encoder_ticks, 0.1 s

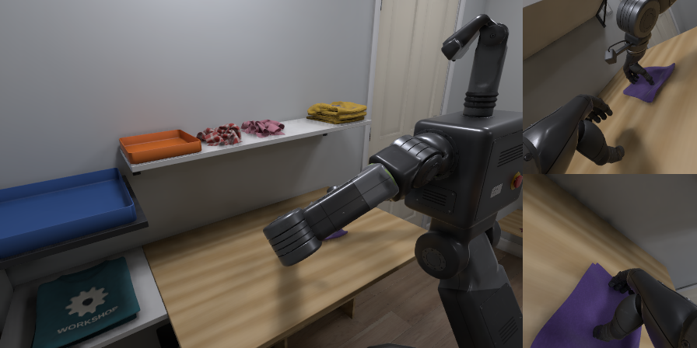R joints 40 -2 -67 66 0 -75 76, 497 58 797, 1 0 -100, 98 -18 1, 78, tips 15 0 124, 21 93 125, 4 93 125, -13 94 122, -27 93 108. L joints 18 71 -55 107 47 -7 12, 409 278 868, 28 -20 -94, -77 54 -35, 60, tips 15 -9 124, 21 -84 125, 4 -85 125, -12 -84 122, -28 -87 109. Torso joints 390. Base. Camera -360 841 1493, 81 -47 -35, -52 -85 -5
2506,2023,1280,2798,2045,1193,2909,78,15,0,124,21,93,125,4,93,125,-13,94,122,-27,93,108,2250,2859,1424,3270,2586,1973,2187,60,15,-9,124,21,-84,125,4,-85,125,-12,-84,122,-28,-87,109,390,0,0,2048

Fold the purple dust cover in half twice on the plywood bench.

2506,2045,1275,2816,2069,1223,2865,78,15,1,124,20,94,125,4,93,125,-13,94,122,-28,95,107,2251,2859,1423,3270,2586,1973,2186,60,15,-9,124,21,-85,125,4,-85,125,-12,-85,122,-28,-87,109,390,0,0,2048
